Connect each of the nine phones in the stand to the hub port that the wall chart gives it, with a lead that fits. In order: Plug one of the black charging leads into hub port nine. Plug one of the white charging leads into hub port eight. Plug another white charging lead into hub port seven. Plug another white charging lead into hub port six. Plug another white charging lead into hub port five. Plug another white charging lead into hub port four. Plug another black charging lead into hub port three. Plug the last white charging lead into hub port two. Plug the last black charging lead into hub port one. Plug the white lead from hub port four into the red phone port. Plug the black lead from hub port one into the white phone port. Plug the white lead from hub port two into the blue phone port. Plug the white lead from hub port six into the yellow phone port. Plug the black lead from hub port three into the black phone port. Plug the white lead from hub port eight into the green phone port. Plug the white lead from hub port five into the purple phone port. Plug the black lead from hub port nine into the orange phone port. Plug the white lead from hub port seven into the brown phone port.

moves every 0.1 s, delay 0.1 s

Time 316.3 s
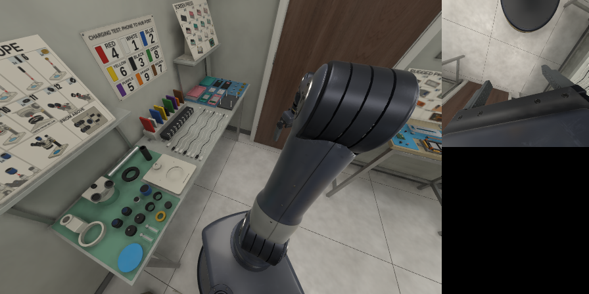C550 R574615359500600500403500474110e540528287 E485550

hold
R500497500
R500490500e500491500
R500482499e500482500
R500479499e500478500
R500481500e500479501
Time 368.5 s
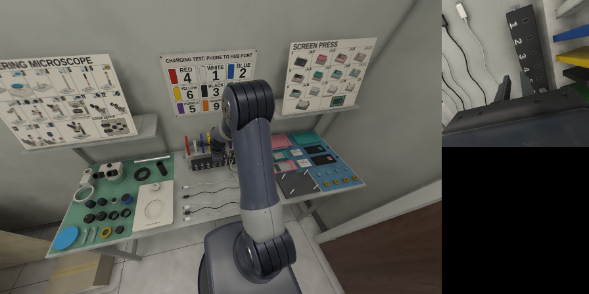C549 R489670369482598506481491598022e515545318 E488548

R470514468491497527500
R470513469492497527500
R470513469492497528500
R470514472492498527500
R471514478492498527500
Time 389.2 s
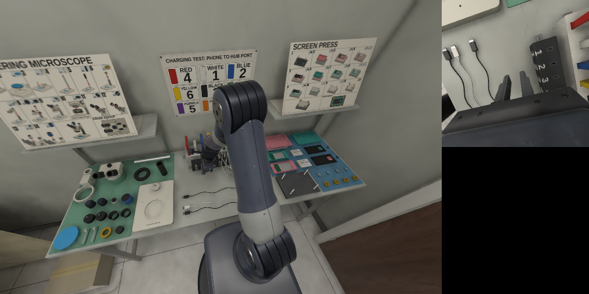C549 R476673355468595501480493598022e510544315 E488548

R490513459492497526500
R489514459491497527500
R488514462491497527500
R484514472492497527500
R479514481492497527500
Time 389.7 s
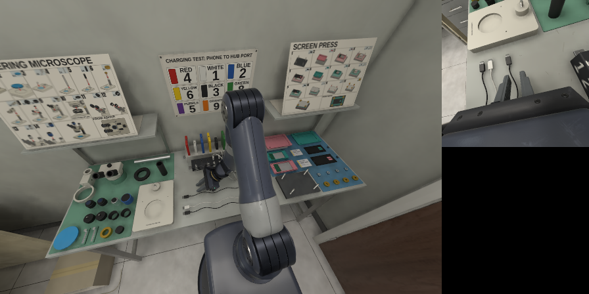C549 R469680335428568485477498597022e515555329 E488548

R481511489494498522500
R486508493495498516500
R493504497497499509500
hold
hold
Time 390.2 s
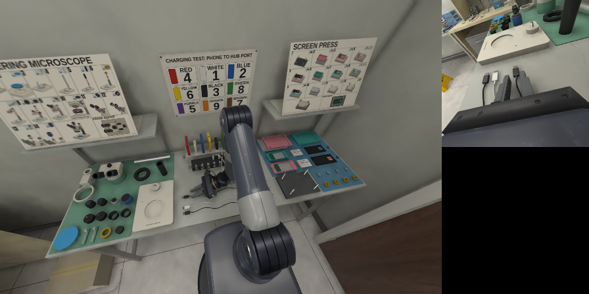C549 R462685331412542477475499597022e513576344 E488548

hold
R495503499500501501500
R490506498500503501500
R488506497
R489503497
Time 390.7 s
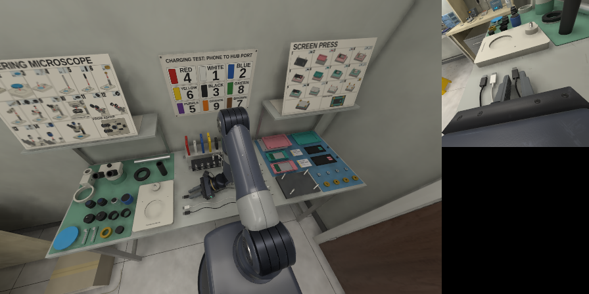C549 R459687330411541480477499597022e511578345 E488548

R489501497
R491501497
R495502498
R498503499
hold
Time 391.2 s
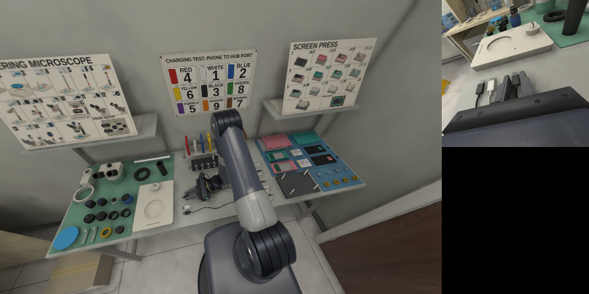C549 R454688329411541480477499597022e505580344 E488548

hold
R500502499501500499478
R500501499
hold
R499501501500500500500
hold
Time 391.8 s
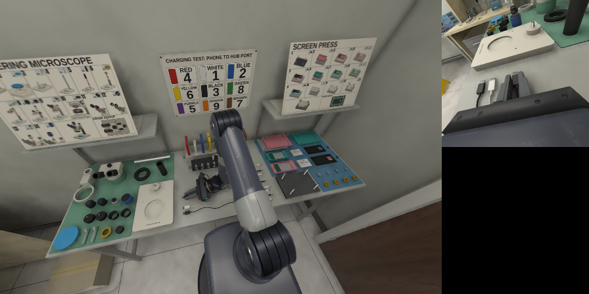C549 R454688329411541480477499597015e505580344 E488548

hold
hold
hold
R502494501501501498500
R506485501502501495500
R513474502504501489500
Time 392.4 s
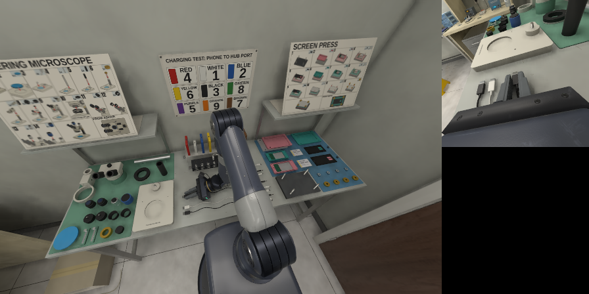C549 R455686329412543480478499597015e506578343 E488548

R519469504506501481500
R521471509507501476500
R520477516507502475500
R518484528508502474500
R515492537508502473500
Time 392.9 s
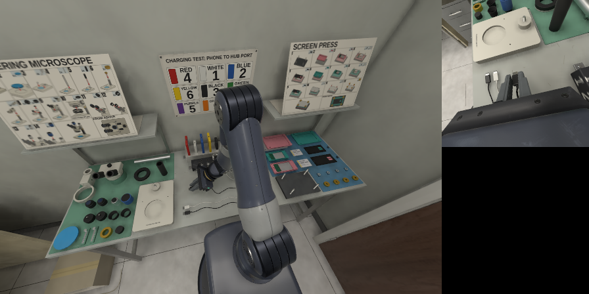C549 R464672335435575490480496598015e511549322 E488548

R513496540508502474500
R512496539508503475500
R513496539508503475500
R514496540508502475500
R514497540508502475500
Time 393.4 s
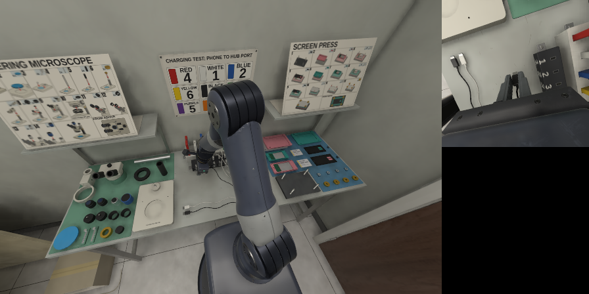C549 R471669357476597504481491598015e508543312 E488548

R515497541508502473500
R515501540509503472500
R513507537509503472500
R509509528508502477500
R506509519506501483500
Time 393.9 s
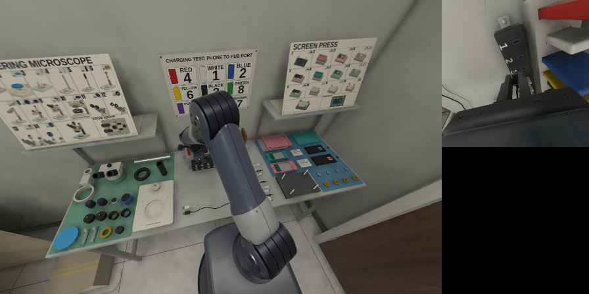C549 R478670377525595519480486597015e497551318 E488548

R505506511504501489500
hold
R502500500
hold
hold
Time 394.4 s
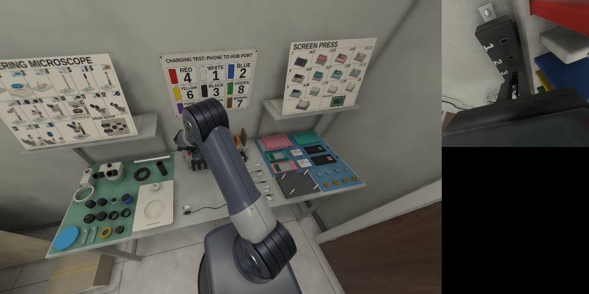C549 R479672382537590523479484596015e492558321 E488548

R501502500
R502506502499500499500
R502508502
R501506501
R500507500
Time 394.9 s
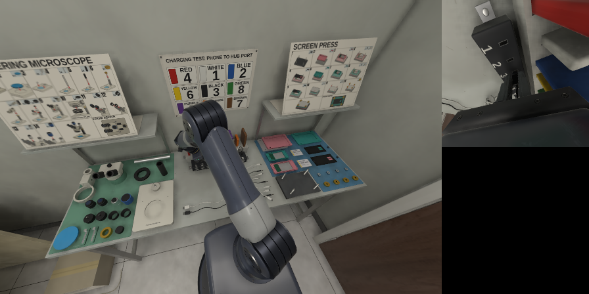C549 R480675382538590522479486597015e491560323 E488548

R501511499
R501511499
R501510499
R501506499
R501502499
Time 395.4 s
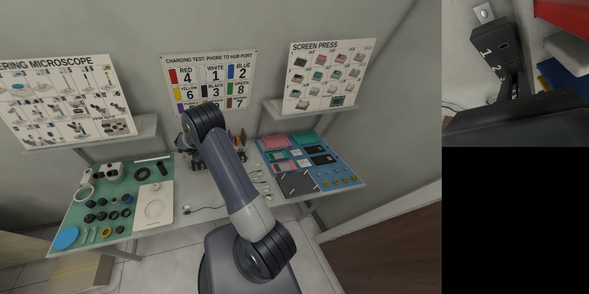C549 R479677383539589523479485597015e489562324 E488548

R501501499
hold
hold
R501500499500500501510
R501500499500500501503
R503497499
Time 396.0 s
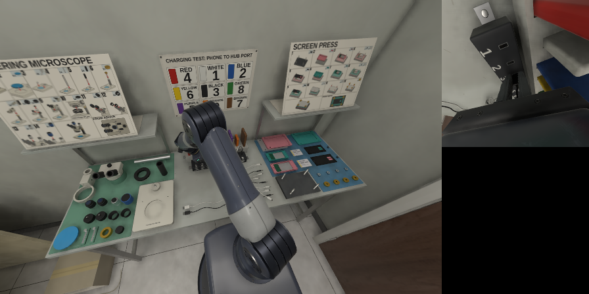C549 R480677383538590522479485597017e490561324 E488548

R506485499
R509477498
R509483495
R507495493
R504503496
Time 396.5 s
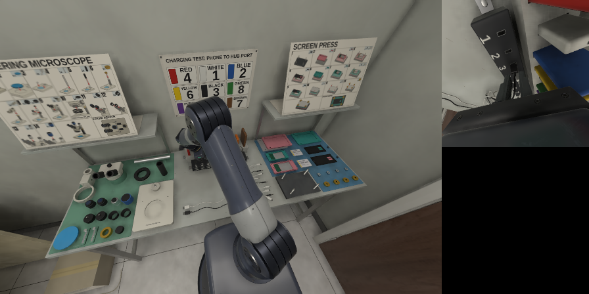C549 R482670382537590522479485597018e493556321 E488548

R502508499
R501509502
R501508503
R501508503
R502507502
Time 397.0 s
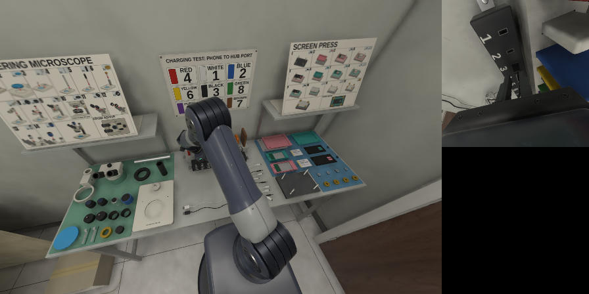C549 R483673382537590523479484596019e493558322 E488548

hold
hold
R502501500499500500504
R500494499499500501500
R490490497498500507500
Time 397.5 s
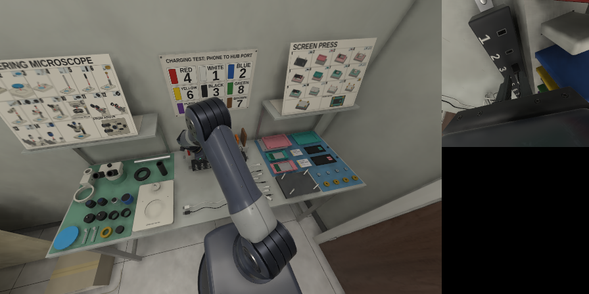C549 R483673382538590522479485597022e493558322 E488548

R481488492497500512500
R482490486496499514500
R486491479496499515500
R490495468494499519500
R492500456492498524500
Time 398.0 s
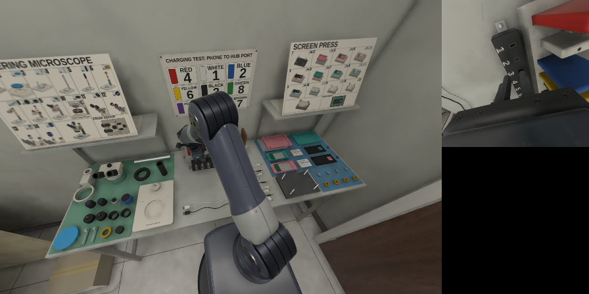C549 R475668376519597517481486597022e497551317 E488548

R496506453492497525500
R499510452492497526500
R501511455493498524500
R502510458493498522500
R502510459493498521500
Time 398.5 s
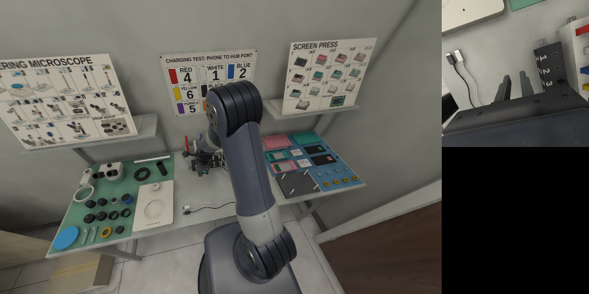C549 R473672352473596503481491598022e508543312 E488548

R501511458493498522500
R501511456493498523500
R500512455493498525500
R498513456492497527500
R490514466492497527500
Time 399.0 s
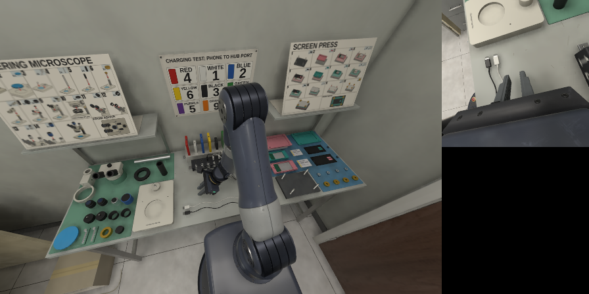C549 R473678328437577490480496598022e514550324 E488548

R483514477493498525500
R483512487495498520500
R486508494496498514500
R493504497498499508500
R498501498499500503500
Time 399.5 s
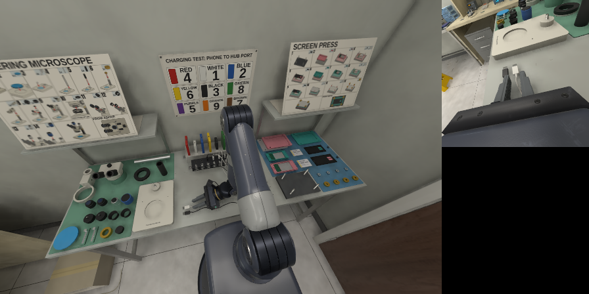C549 R465685317412544480477499597022e513577344 E488548

hold
hold
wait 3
R500499500
hold
hold
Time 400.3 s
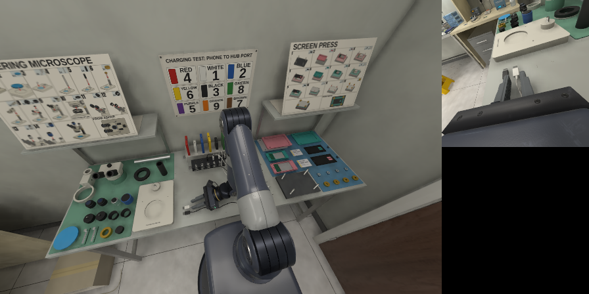C549 R465685317411541479477500597022e513578345 E488548

R500500500
R496503499501502500500
R492506498501504500500
R489505497
R488503497
R489501498500501500500
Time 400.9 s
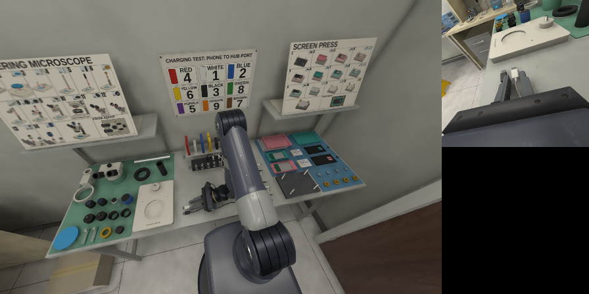C549 R461687316411541483480499598022e508581345 E488548

R490501498
R494502498
R498503499
hold
hold
